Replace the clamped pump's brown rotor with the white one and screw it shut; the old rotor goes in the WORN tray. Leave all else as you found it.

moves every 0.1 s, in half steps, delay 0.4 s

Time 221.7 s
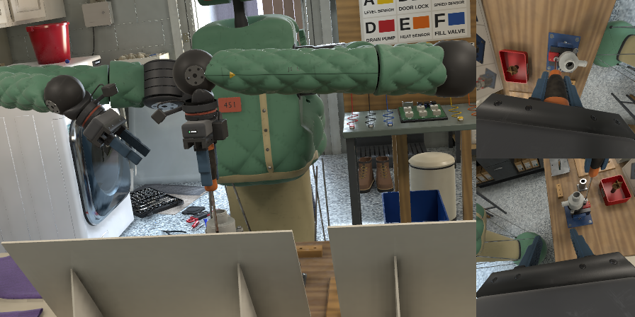C516 R437588591570571490487500401055e307545684 L475595554500600499518501598029e600552569

L503498503502386501500
L501496503500384500500
L502496501500388500500e492486499
L501496503500388500500
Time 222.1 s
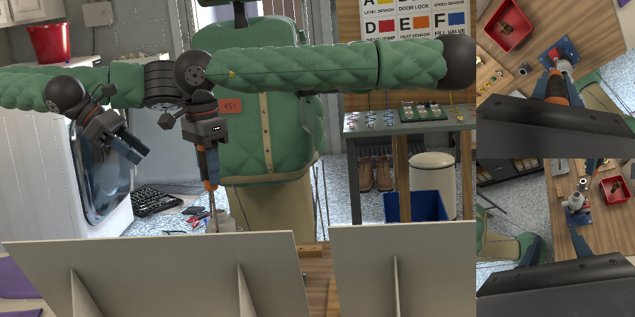C516 R437588591570571490487500401055e307545684 L475594554500600499441500581029e600550569

L503498503499388502500
L501496503499386502500e494488500
L502496501499386502500
L501496503500386500500
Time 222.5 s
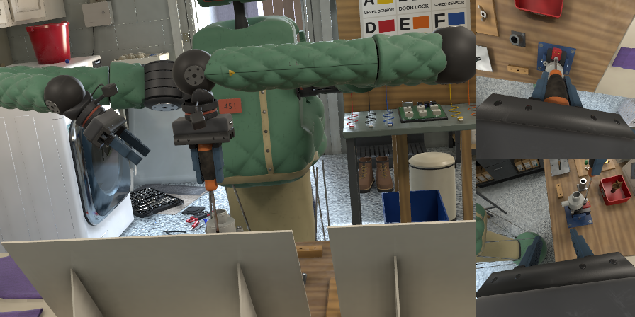C516 R437588591570571490487500401055e307545684 L475595554500600500401500513029e600546570

L503500503500442500500
L503502503500528500500e493510496
L504504501500592500500
L504502501500612500500
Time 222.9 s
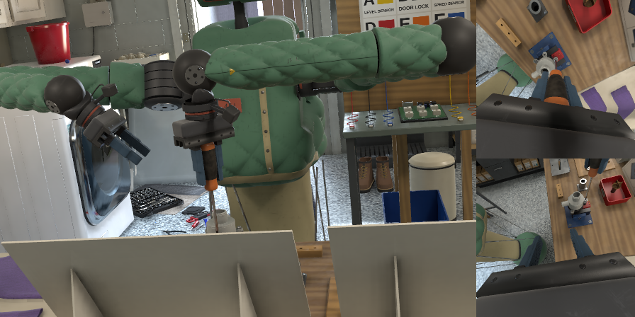C516 R437588591570571490487500401055e307545684 L475594554500600500422500438029e601542571

L504502501500614500500e490526493
L504500501498614499500
L504500501498616499500
L504500501499616497500e492524493
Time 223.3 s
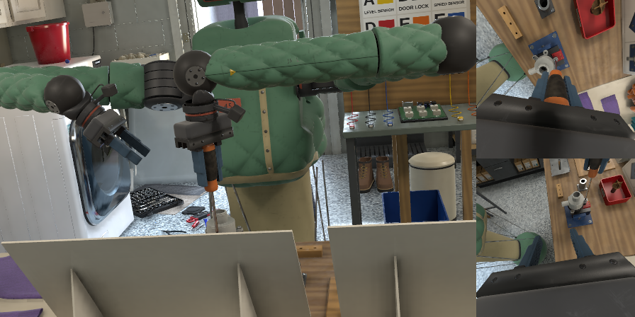C516 R437588591570571490487500401055e307545684 L475595554499600500420499440029e601543571

L502500501499614497500
L504500501498614499500e489518494
L504500501498614499500
L504500501498614499500
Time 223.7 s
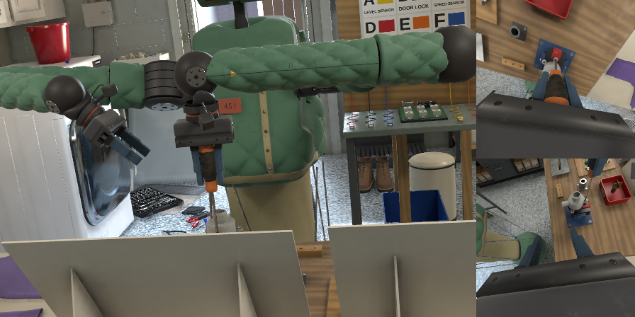C516 R437588591570571490487500401055e307545684 L475595554499600500401499516029e601547570

L502500501499616497500e485516493
L502500501499614497500
L502500501498614499500
L504500501498614499500e491520495
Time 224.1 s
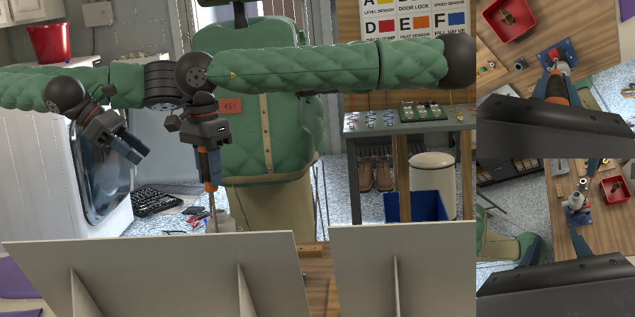C516 R437588591570571490487500401055e307545684 L475595554499600500443499582029e601550569

L504500501498616499500
L502500501498612499500e491516495
L502500501498614499500
L502500501498616499500
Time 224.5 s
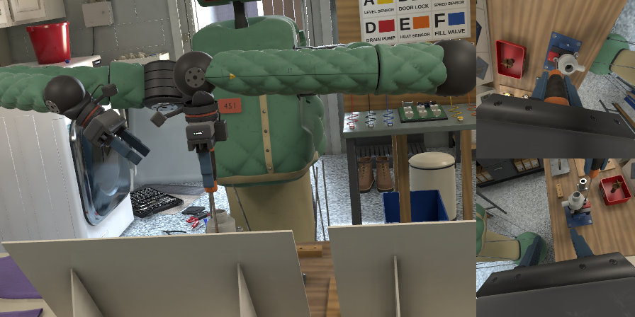C516 R437588591570571490487500401055e307545684 L475595554500600500521500598029e600553569

L503500503498616499500e489512496
L501500503498614499500
L501500503498616499500
L502500501498614499500e489514496
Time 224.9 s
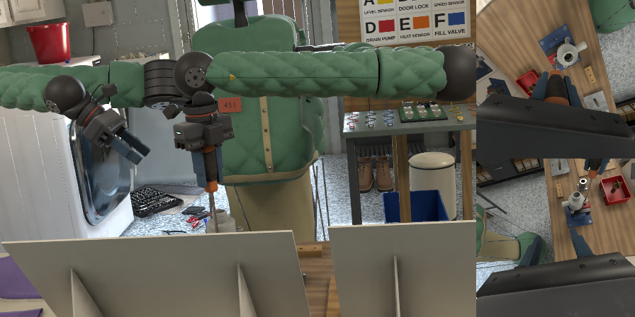C516 R437588591570571490487500401055e307545684 L475595554499600500585500553029e600556568

L504498501500612500500
L503494503498612499500
L503492503498586499500e491508495
L503492503498510499500e490496497
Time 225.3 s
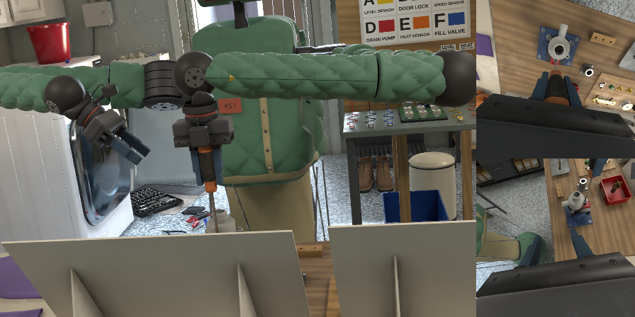C516 R437588591570571490487500401055e307545684 L475595554500600500596500474029e599558568

L504494501500430500500e494494498
L501500503500392500500
L502494501500384500500e494494498
L501496503500386500500
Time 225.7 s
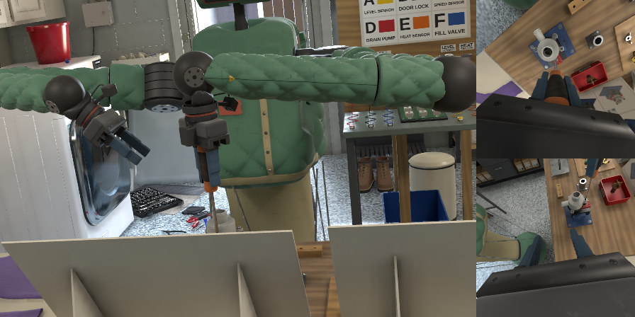C516 R437588591570571490487500401055e307545684 L475595554500600500553500415029e599560568

L504496501500384500500e498492499
L503496503500386500500
L504496501500386500500e498492499
L501498503500388500500
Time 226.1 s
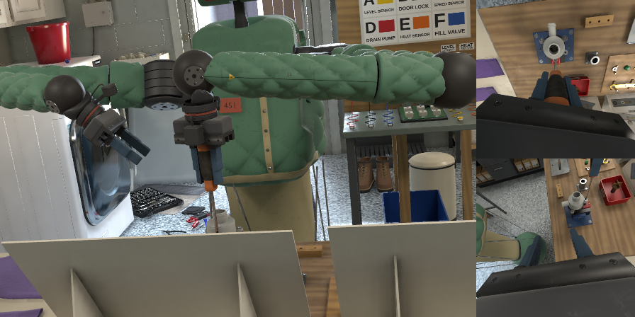C516 R437588591570571490487500401055e307545684 L475595554500600500592500461029e599558568

L502496501500384500500e494486500
L501496503500386500500
L504496501500384500500
L503496503500386500500e494492498
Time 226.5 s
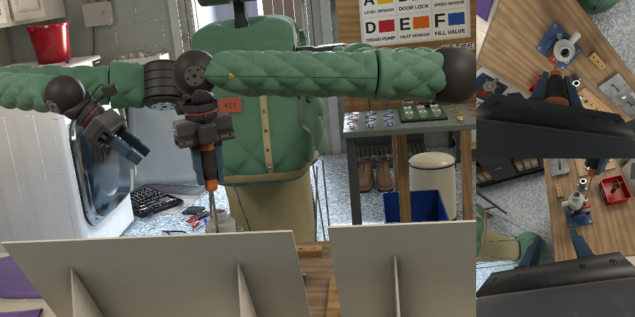C516 R437588591570571490487500401055e307545684 L475595554500600500592500540029e600556568

L504498501500386500500
L503496503499384502500
L503498503499384502500e494488500
L503496503500386500500
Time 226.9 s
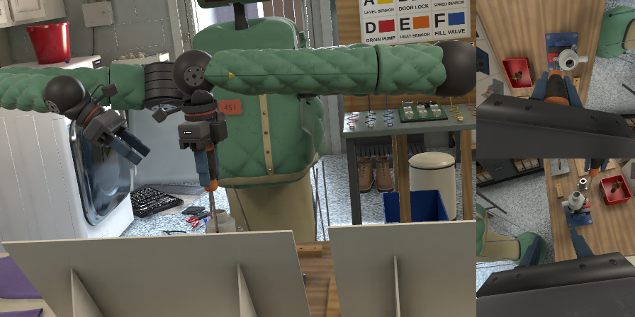C516 R437588591570571490487500401055e307546684 L475595554500600500534500594029e600553569

L503496503500386500500
L501496503500386500500e490488499
L502496501500386500500
L504496501500386500500
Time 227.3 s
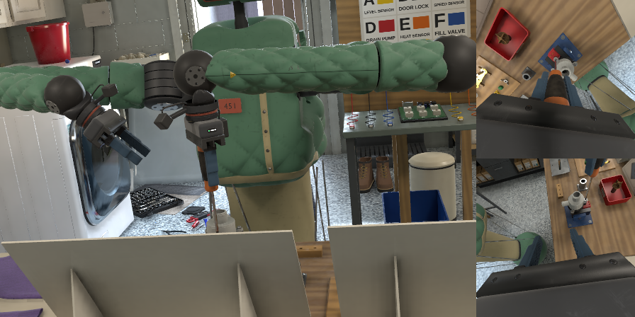C516 R437588591570571490487500401055e307545684 L475595554499600500455500589029e600550569

L503498503500384500500e492488499
L503496503499388502500
L501496503500386500500
L501498503500388500500e492486499
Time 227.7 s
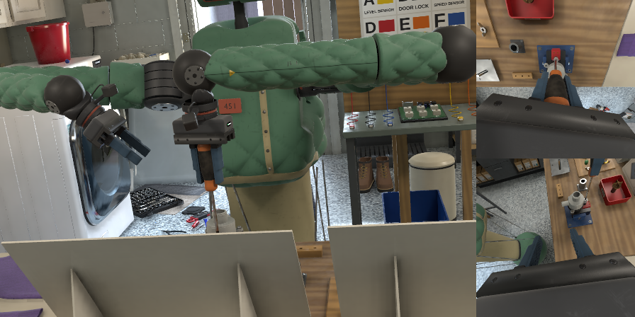C516 R437588591570571490487500401055e307545684 L475595554500600500405500530029e600546570

L501498503500388500500
L503500503499424502500
L503504503499466502500
L504502501500492500500
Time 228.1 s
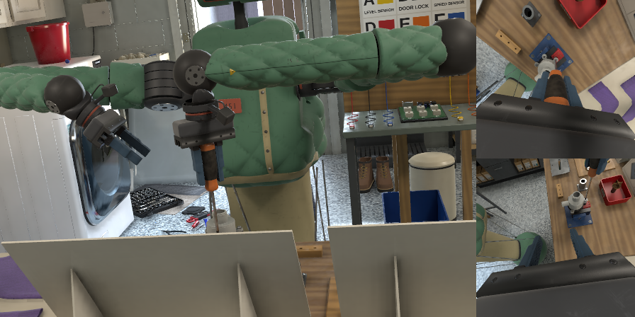C516 R437588591570571490487500401055e307545684 L475595554500600500412500452029e601543570

hold
L502502501
hold
L503502503500504500500
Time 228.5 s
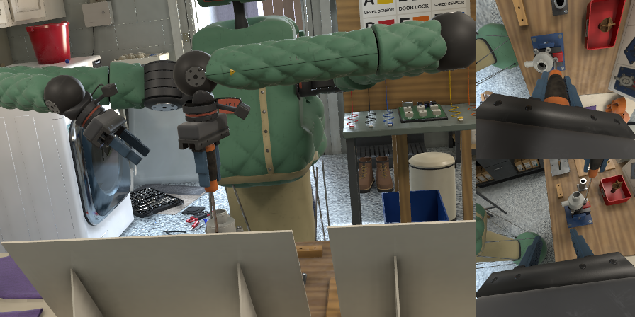C516 R437588591570571490487500401055e307545684 L475595554499600499451499413029e601540571

L503502503500538500500e493510496
L504502501500580500500
L504502501501608498500
L504502501500614500500e490524493
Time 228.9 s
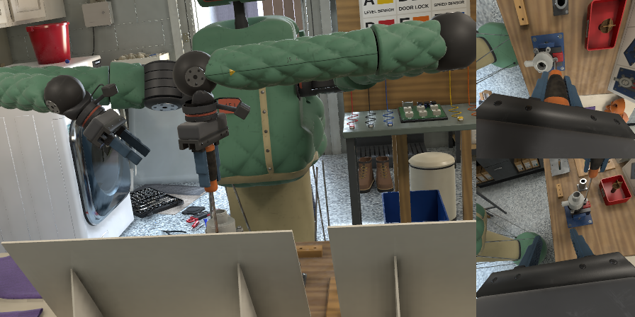C516 R437588591570571490487500401055e307545684 L475595554500600500452500412029e600540571

L504500501498616499500
L504500501498618499500
L504500501498616499500e490526493
L504500501501614498500
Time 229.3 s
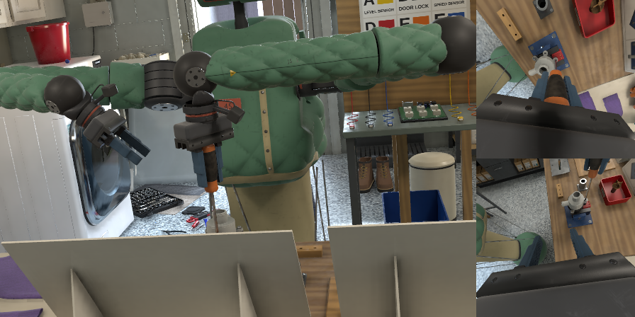C516 R437588591570571490487500401055e307545684 L475595554500600500418500442029e601543570

L504500501499614497500
L504500501498616499500e489518494
L504500501498614499500
L504500501499616497500
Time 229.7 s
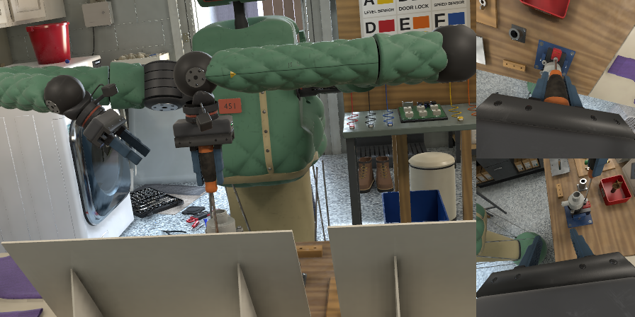C516 R437588591570571490487500401055e307545684 L475596554499600500402499521029e601546570

L502500501499616497500e485520493
L502500501499616497500
L504500501498614499500
L504500501498616499500e489518494
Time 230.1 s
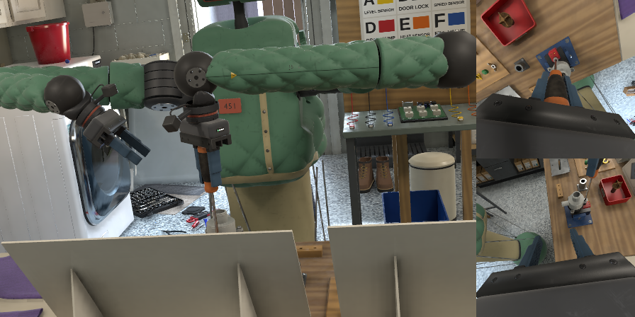C516 R437588591570571490487500401055e307545684 L475596554499600500446499584029e601549569

L504500501498614499500
L502500501498616499500
L502500501498614499500e491518495
L502500501498616499500
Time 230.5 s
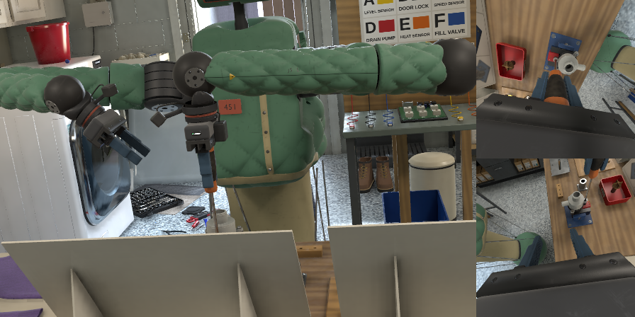C516 R437588591570571490487500401055e307546684 L475596554500600500525500597029e600553569

L502500501498612499500
L502500501498614499500e489514496
L502500501498614499500
L503500503498614499500
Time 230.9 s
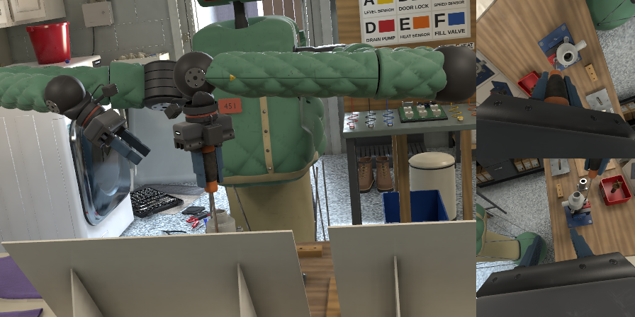C516 R437588591570571490487500401055e307545684 L475596554499600500588500548029e600556568

L503498503498614499500e495514496
L504494501498616499500
L504492501500576500500
L502492501498488499500e492498498
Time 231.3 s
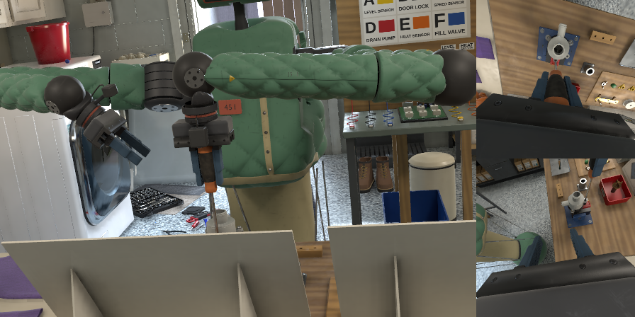C516 R437588591570571490487500401055e307546684 L475596554500600501595500470029e599558568

L501492503498418499500e494490498
L501492503498388499500e494490498
L503496503500384500500e496494499
L504498501500386500500
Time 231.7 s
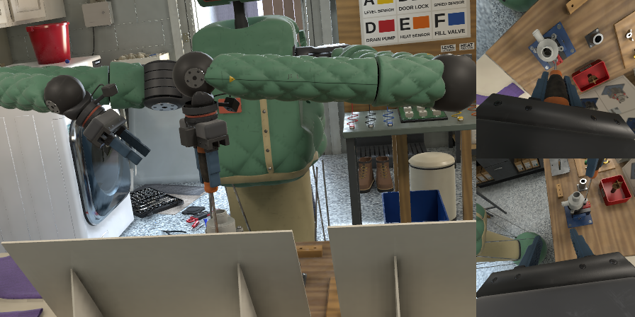C516 R437588591570571490487500401055e307545684 L475596554500600500552501415029e599560568

L502496501500386500500e496494499
L502496501500388500500
L501496503500386500500e496492499
L503496503500386500500
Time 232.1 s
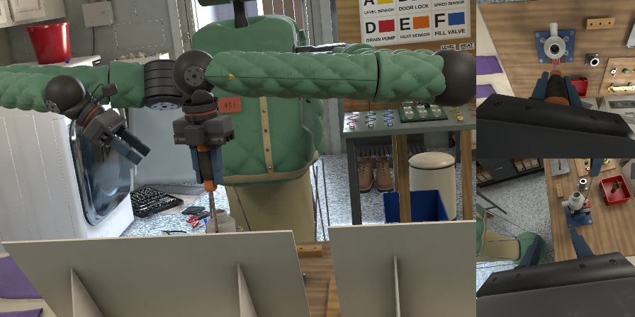C516 R437588591570571490487500401055e307545684 L475595554500600500594500465029e599557568

L504496501500386500500e494486500
L504498501500386500500
L502496501500384500500
L501496503500386500500e494492498
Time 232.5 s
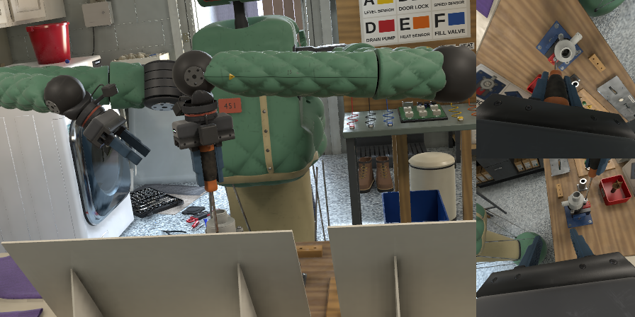C516 R437588591570571490487500401055e307545684 L475595553500600500590500544029e599555568

L503496503499386502500
L503496503499386502500e496486501
L503498503500386500500
L503496503500386500500
